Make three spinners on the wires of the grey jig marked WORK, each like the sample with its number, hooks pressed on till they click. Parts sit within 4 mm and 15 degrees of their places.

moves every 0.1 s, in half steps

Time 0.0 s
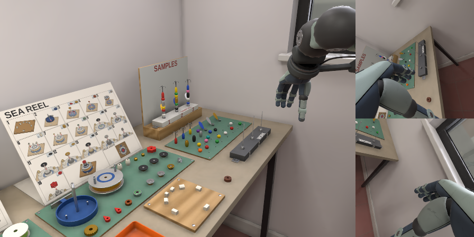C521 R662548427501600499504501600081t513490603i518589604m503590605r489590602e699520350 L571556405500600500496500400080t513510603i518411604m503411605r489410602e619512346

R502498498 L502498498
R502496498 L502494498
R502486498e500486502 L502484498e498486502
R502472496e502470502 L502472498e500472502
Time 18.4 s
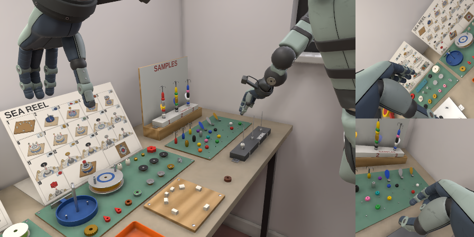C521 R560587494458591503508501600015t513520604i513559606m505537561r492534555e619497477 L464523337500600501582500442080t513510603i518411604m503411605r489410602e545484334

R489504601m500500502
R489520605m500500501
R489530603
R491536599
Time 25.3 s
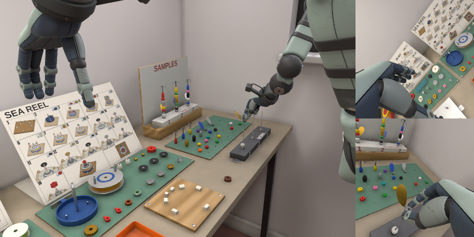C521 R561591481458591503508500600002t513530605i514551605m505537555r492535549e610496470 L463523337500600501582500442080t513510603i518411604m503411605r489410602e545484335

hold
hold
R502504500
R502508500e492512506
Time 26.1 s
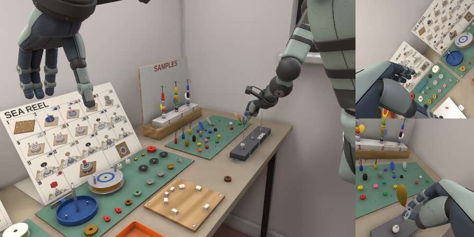C521 R561593480458591503508500600001t513530605i513551605m505537556r492535550e608498471 L464523337500600501582500442080t513510603i518411604m503411605r489410602e545484334

R502512500
R502518500
R504528500
R504536502
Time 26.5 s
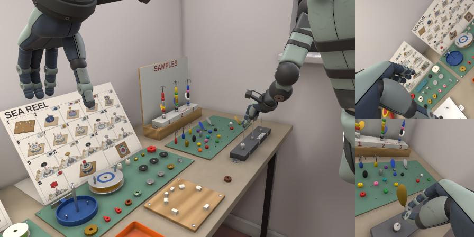C521 R561598480458591503508500600001t513530605i513551605m505537556r492535550e605501471 L464523337500600501582500442080t513510603i518411604m503411605r489410602e545484334

R502544500
R502550500
R502548500
R502544500
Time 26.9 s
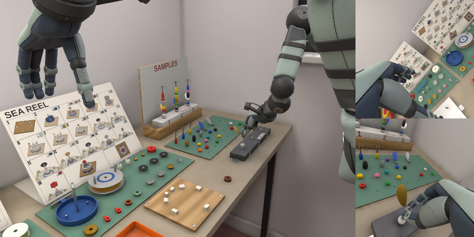C521 R561608480458591503508500600002t513530605i513551605m505537556r492535550e597508471 L464523337500600501582500442080t513510603i518411604m503411605r489410602e545484334

R504534500
R504522500
R504510500
hold
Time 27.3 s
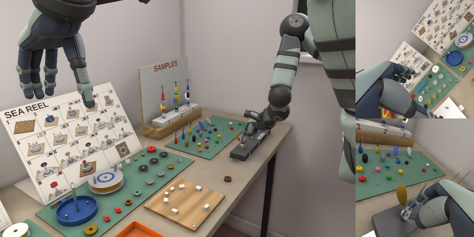C521 R561613480458591503509500600002t513530605i513551605m505537556r492535550e594513471 L464523337500600501582500442080t513510603i518411604m503411605r489410602e545484334

hold
R502502500t500502499i500498499
Rt499500500i500499500
R502502502t500499500i500501500
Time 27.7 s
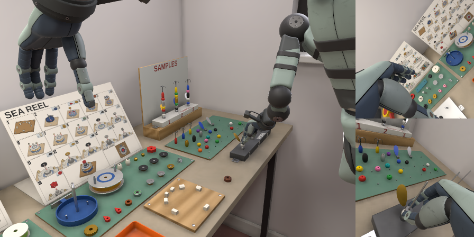C521 R561614480458591503509500600002t513529604i513551605m505537556r492535550e593513471 L464523337500600501582500442080t513510603i518411604m503411605r489410602e545484334

R502498502
R504488500t501499500i500501500
R504472500t501499500i500502500
R502452500t500495500i499505500e530466502
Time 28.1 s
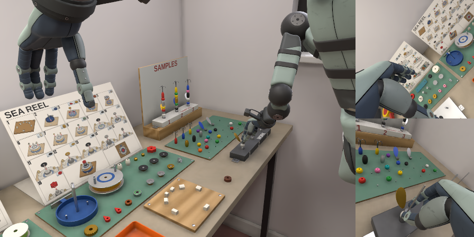C521 R561611480458591503508500600004t513528605i513553605m505537556r492535550e595511471 L464523337500600501582500442080t513510603i518411604m503411605r489410602e545484334

R502440500t500492500i500506500m500499503r500499503e540458502
R498440500m500500504r500499504e540458500
R492450504m500500504r500499504e536468500
R473466511t500498500m500500504e520486501
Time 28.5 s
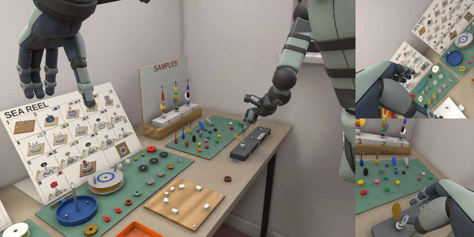C521 R560599481458591503508500600014t513521605i513558605m505536559r492534554e604502471 L464523337500600501582500442080t513510603i518411604m503411605r489410602e545484334

R451484517m500500502r500500502e498504502
R431508522m500500502e476524503
R421530526
R421546528
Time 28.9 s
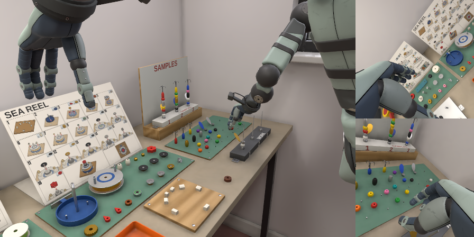C521 R546600485458591503508500600015t513520605i513559605m505536562r492534555e600506471 L464523337500600501582500442080t513510603i518411604m503411605r489410602e545484334

R427556526
R437564521
R447564519
R463558514
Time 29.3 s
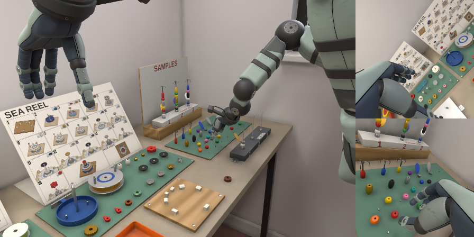C521 R531614490458591503508501600015t513520605i513559605m505536562r492534556e589519470 L464523337500600501582500442080t513510603i518411604m503411605r489410602e545484334

R478552507
R494538502
R500526502
R502512500
